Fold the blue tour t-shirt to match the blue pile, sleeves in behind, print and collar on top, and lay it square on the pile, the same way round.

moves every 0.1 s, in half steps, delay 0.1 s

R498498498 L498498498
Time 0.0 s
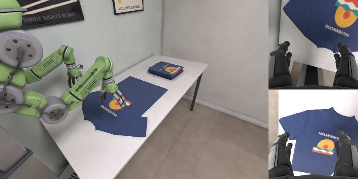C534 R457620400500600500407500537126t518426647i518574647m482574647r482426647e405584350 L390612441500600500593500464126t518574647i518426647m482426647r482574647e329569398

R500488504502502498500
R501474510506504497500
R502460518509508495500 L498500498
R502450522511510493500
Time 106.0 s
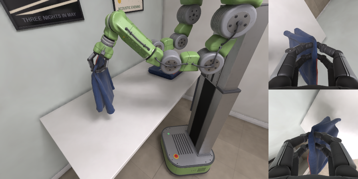C534 R440564456443582496582557505003t517489645i518508643m482508644r482489645e534562474 L444563403443582497418443495002t519512645i518493642m482492643r482511645e541558397

hold
hold
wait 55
B499499498
B497495492
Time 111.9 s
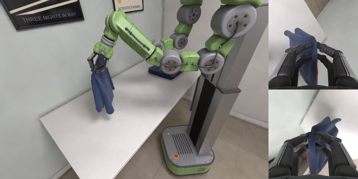C534 R440564457443582496582557505003t517489645i518508643m482508644r482489645e534562474 L443564403443582497418443495002t519511645i518493643m482493643r482511645e541558397

B493488482
B488481470
L508494513 B482475459
B478469449
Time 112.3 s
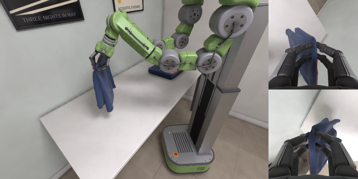C534 R444564472443582501582557500003t517489645i518508643m482508644r482489645e541562488 L444564419443582501418443500002t519511645i518493643m482493643r482511645e542558411

B475463441
B472459434
B469457429
B467455424
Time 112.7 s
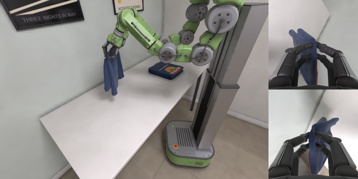C534 R465564520444582510580557484002t517489645i518507643m482508644r482489645e563562518 L455563468444582511419443515002t519511645i518493643m482493643r482511645e549558442

B465453421
B465452420
B465453421
B467454424
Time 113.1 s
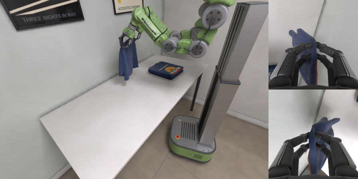C534 R502564573448582523574557466002t517489645i518507643m482508644r482490645e597562548 L480563525448582524425443534002t519511645i518493643m482493643r482511645e566558477

B468456428
B471460434
Ri500462472 B474464441
B478469448
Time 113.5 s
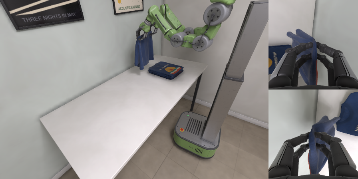C534 R546564612453582534565557451002t517489645i518507643m482508644r482490645e632562566 L514563570454582534434443549002t519511645i518493643m482493643r482511645e587558504

B483475458
B487481468
B492487479
B497494491
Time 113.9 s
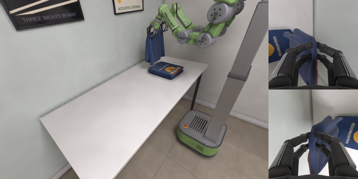C534 R573563629458582539559558444002t517489645i518507643m482508644r482490645e650562573 L537563590458582539440443556002t519511645i518493643m482493643r482511645e599558515

hold
hold
hold
hold
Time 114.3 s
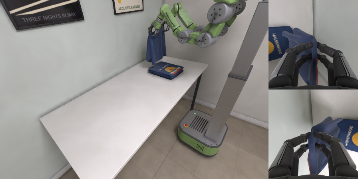C534 R573564630458582539559557443002t517489645i518507643m482508644r482490645e650562573 L537564591459582540441443557002t519511645i518493643m482493643r482511645e599558516

hold
hold
hold
hold
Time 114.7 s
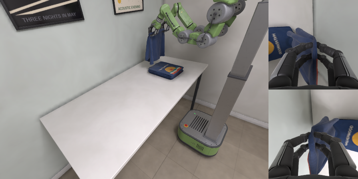C534 R574563630458582540559558443002t517489645i518507643m482508644r482490645e650562573 L538563591458582540441443557002t519511645i518493643m482493643r482511645e599558516

hold
hold
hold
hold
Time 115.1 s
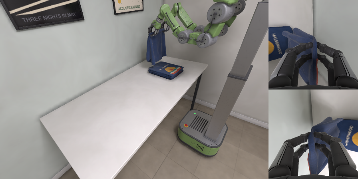C534 R574564630458582540559557443002t517489645i518507643m482508644r482490645e650562573 L537564591459582540441443557002t519511645i518493643m482493643r482511645e599558516

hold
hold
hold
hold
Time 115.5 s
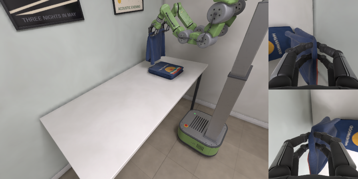C534 R574563630458582540559558443002t517489645i518507643m482508644r482490645e650562573 L538563591459582540441443557002t519511645i518493643m482493643r482511645e599558516

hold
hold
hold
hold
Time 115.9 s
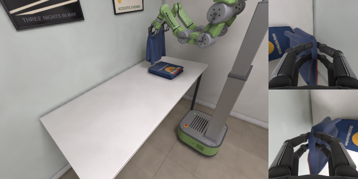C534 R574564630458582540559557443002t517489645i518507643m482508644r482490645e650562573 L537563591459582540441443557002t519511645i518493643m482493643r482511645e599558516

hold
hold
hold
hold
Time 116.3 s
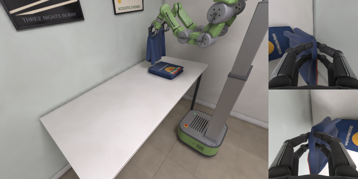C534 R574564630458582540559557443002t517489645i518507643m482508644r482490645e650562573 L537563591459582540441443557002t519511645i518493643m482493643r482511645e599558516

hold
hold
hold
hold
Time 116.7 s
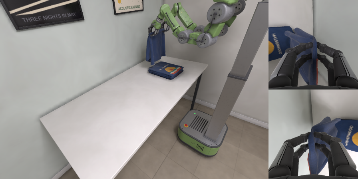C534 R574564630458582540559557443002t517489645i518507643m482508644r482490645e650562573 L537563591459582540441443557002t519511645i518493643m482493643r482511645e599558516

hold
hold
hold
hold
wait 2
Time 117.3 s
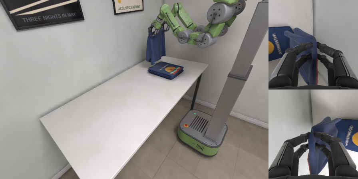C534 R574564630458582540559557443002t517489645i518507643m482508644r482490645e650562573 L537563591459582540441443557002t519511645i518493643m482493643r482511645e599558516

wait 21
R500498500 L500498500
R487500511 L487500511
R472500523500500500500 L472502523
R465504526 L465506528
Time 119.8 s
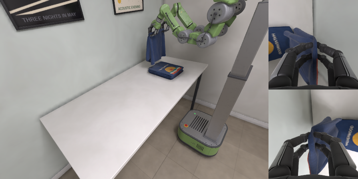C534 R572564632458582540559557443002t517489645i518507643m482508644r482490645e648560575 L535563593459582540441443557002t519511645i518493643m482493643r482511645e597557518

R465506526500500500500 L465508526
R466508524 L468508522
R470508519 L472506519
R474508517 L474508517
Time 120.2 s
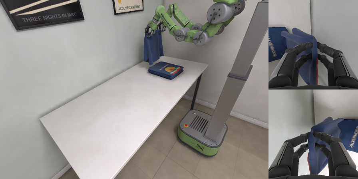C534 R563566638459582539560557443002t517489645i518507643m482508644r482490645e643556578 L527566600459582539441443557002t519511645i518493643m482493643r482511645e593554522

R476510517 L475510515500498502500
R476514517 L475514515
R476518517 L476518517
R478524517 L478524517502500500500
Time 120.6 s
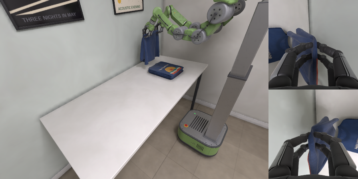C534 R558569642459582539560557443002t517489645i518507643m482508644r482490645e640554580 L521569603458582539440443556002t519511645i518493643m482493643r482511645e590552524

R480526516 L479526514
R485526512 L485526512
R491526507 L493526507
R498528502 L498528500
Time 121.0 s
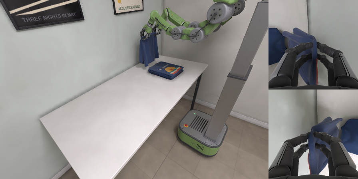C534 R553575646459582539560557444002t517489645i518507643m482508644r482490645e639554582 L517575607458582539440443556002t519511645i518493643m482493643r482511645e588552525

R504528498 L502528498
R504526496 L504526498
R504524498 L504524498
R508518495500500500500 L505518493
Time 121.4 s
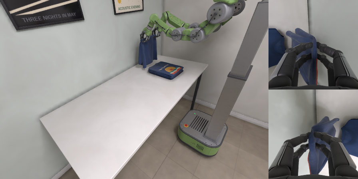C534 R553582646459582539560557444002t517489645i518507643m482508644r482490645e640557581 L517582607458582539440443556002t519511645i518493643m482493643r482511645e588556525

R511512491 L511512489
R516508484 L518508484
R522504479 L524506479
R527506475 L526504477
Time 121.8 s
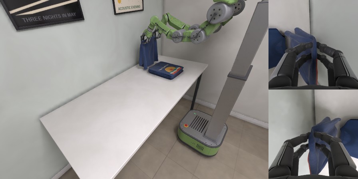C534 R555585644459582539560557444002t517489645i518507643m482508644r482490645e642561579 L519585605458582539440442556002t519511645i518493643m482493643r482511645e591560522

R527504475 L527504475
R527506475 L527506475
R529504475 L527506473498500498500
R531504472 L529504473
